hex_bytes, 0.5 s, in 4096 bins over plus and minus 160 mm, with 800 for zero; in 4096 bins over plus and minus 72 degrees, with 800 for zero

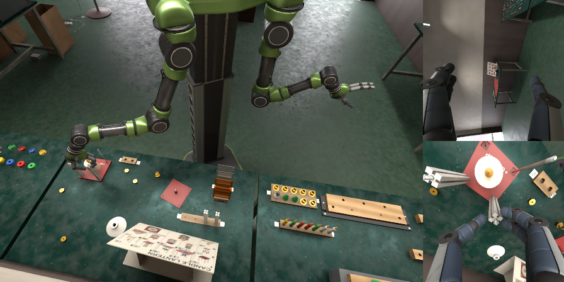R -616 1012 549, 3 100 2, 84 -4 55, 24, tips 0 -21 145, 12 20 146, -12 20 146. L 801 765 848, 98 14 -13, -14 99 2, 126, tips 0 75 145, 12 -74 147, -12 -74 147. Base. Camera 1176, 2 81 58, 100 -3 0

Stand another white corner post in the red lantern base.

45FA836C480480130BCE88008008008008008008008008007FE802804800800800000800800800800800800800800800800800800
